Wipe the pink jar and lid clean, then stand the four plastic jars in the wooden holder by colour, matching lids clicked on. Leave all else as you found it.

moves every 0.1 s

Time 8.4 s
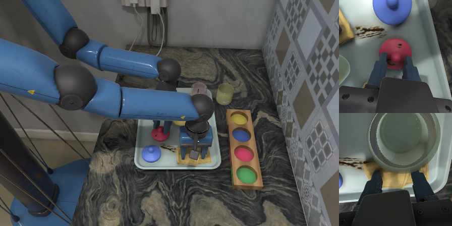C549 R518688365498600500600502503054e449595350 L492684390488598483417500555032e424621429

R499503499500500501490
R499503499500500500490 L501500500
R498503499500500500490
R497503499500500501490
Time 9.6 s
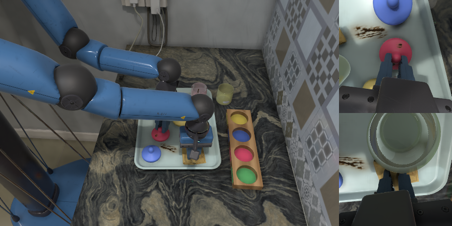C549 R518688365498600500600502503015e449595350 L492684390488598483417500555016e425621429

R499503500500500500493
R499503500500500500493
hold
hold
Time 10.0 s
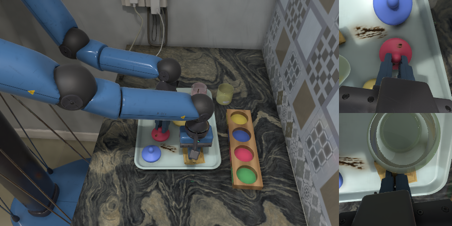C549 R518688365498600500600502503008e449596350 L492684390488598483417500555016e425621429

hold
hold
hold
hold
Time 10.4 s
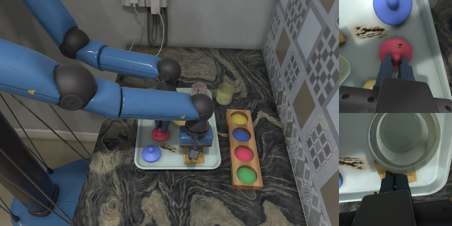C549 R518688365498600500600502503008e449596350 L492684390488598483417500555016e425621429

hold
hold
hold
hold
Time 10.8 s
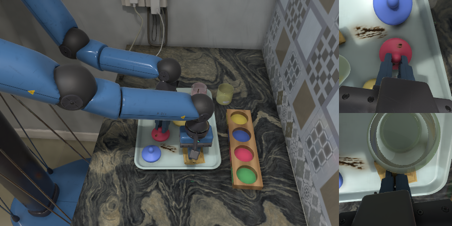C549 R518688365498600500600502503008e449596350 L492684390488598483417500555016e425621429

hold
hold
hold
hold
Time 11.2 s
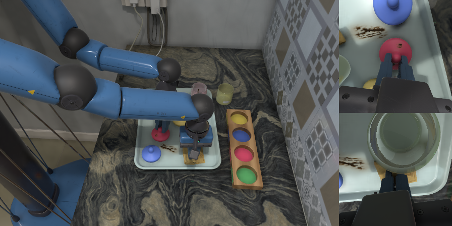C549 R518688365498600500600502503008e449596350 L492684390488598483417500555016e425621429

hold
hold
hold
hold
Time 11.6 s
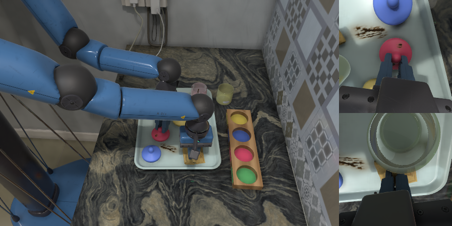C549 R518688365498600500600502503008e449596350 L492684390488598483417500555016e425621429

hold
hold
hold
hold
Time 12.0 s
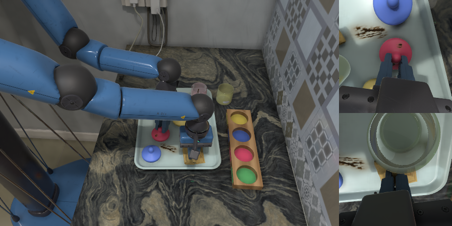C549 R518688365498600500600502503008e449596350 L492684390488598483417500555016e425621429

hold
hold
hold
hold
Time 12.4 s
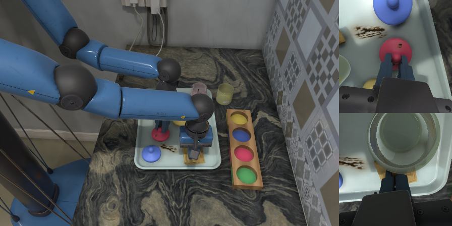C549 R518688365498600500600502503008e449596350 L492684390488598483417500555016e425621429

hold
hold
hold
hold
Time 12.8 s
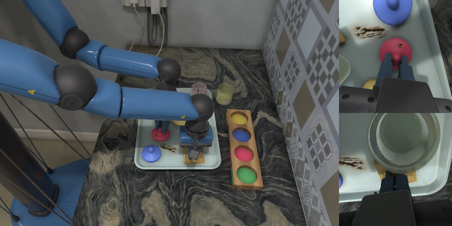C549 R518688365498600500600502503008e449596350 L492684390488598483417500555016e425621429

hold
hold
hold
hold
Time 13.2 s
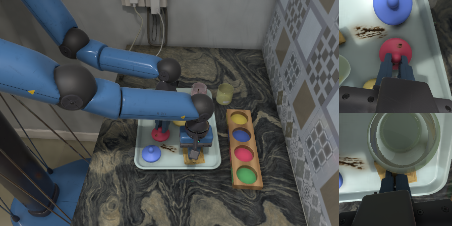C549 R518688365498600500600502503008e449596350 L492684390488598483417500555016e425621429

hold
hold
hold
R499496499 L500495501500498500500
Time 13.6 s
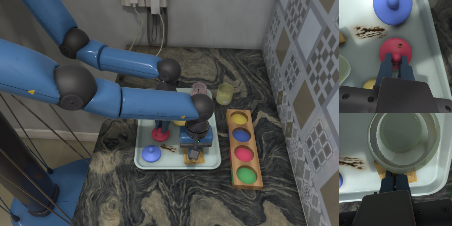C549 R518688365498600500600502503007e449596350 L492684390489598483417500555016e425621429

R499486499 L499490504500493500500
R499472500 L495492514501477500500
R498461501501500500500 L490497524501461500500
R492461503502500500500 L489502526500459500500
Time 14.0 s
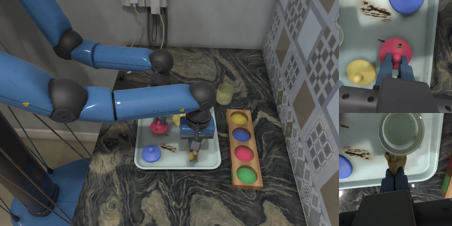C549 R518675365498600501600502503007e442603349 L490681397497598480401500516016e417625433

R482467506504500500500 L491504521499466500500
R466480513509500500500 L495506512499480500500
R451491519514501501500 L499507503
R442497521516501501500 L500505499
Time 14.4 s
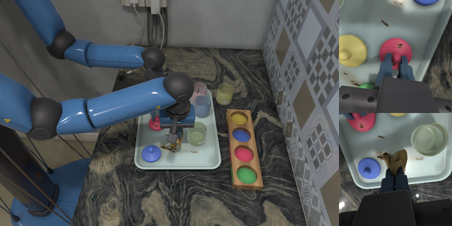C549 R501667372499599516600501502007e427616346 L488684402501598479400500491016e410627436

R437499523517501500500
R436504525518501500500 L499500500
R437510524518501501500
R450514519514501501500
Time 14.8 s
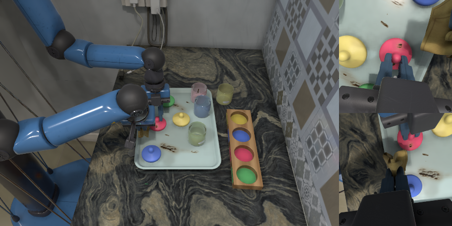C549 R474670383500591540600500500007e400627341 L488684402502598479400500492016e410627436

R468515513510501501500
R484511507506500501500
hold
hold
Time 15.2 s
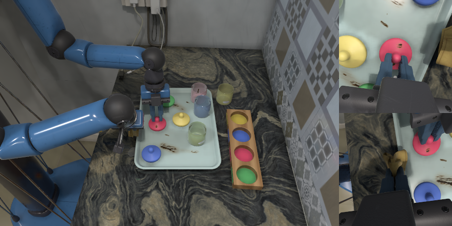C549 R468673385500588547600500500007e391629338 L488684402501598479400500492016e410627436

hold
hold
hold
hold
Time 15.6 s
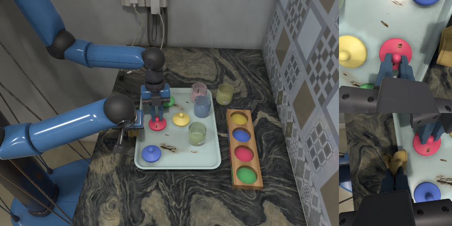C549 R468673385500588547600500500007e391629338 L488684402502598479400500492016e410627436

hold
R510500503
R522501506
R534503509 L501502500
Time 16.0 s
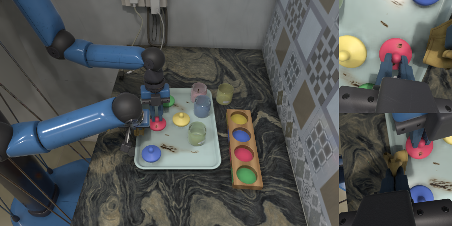C549 R474674387499588547600500500007e396629340 L488684402502598479400500492016e410627436

R538506512 L501503500
R525512511
R509517509 L500504501
R500519507
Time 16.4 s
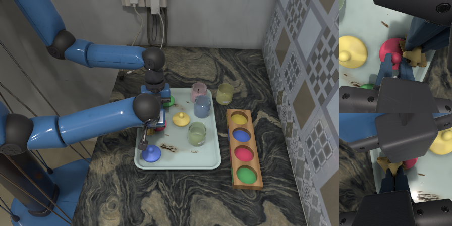C549 R483680392499588547600501500007e407625343 L488684402502598479400500492016e410627436

R499518507
R500514506
R501510504
R505505502
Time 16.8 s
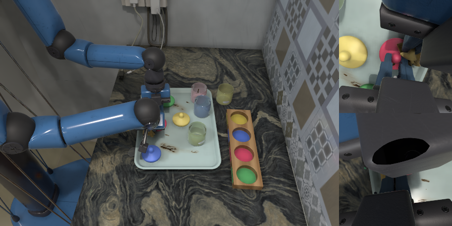C549 R483686394499588547600501500007e407625344 L488684402502598479400500492016e411627436

R509501501
R511500500
R511501501
R508501501500501499500
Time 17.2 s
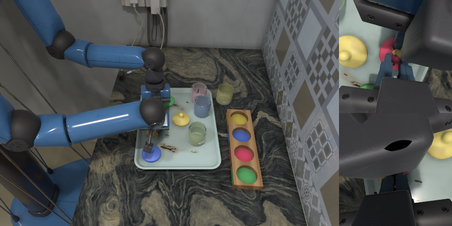C549 R487685393499588547600501501008e411624344 L488684402502598479400500491016e411627436

hold
hold
hold
R506502501
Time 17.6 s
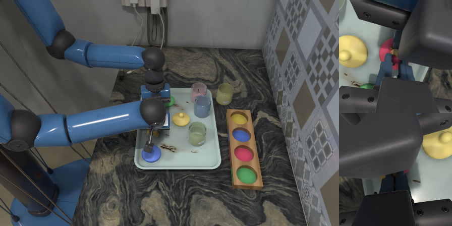C549 R488685393500588547600500500008e411624344 L488684402502598479400500491016e411627436

R510501501
R512501501
R511501501
R503502501
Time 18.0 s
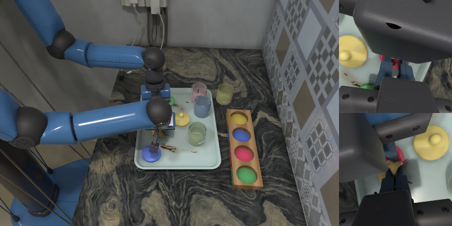C549 R492685393500588547600500500007e415622345 L488684402502598479400500491016e410627436

R494502501
R485501501
R480502502
R483502502
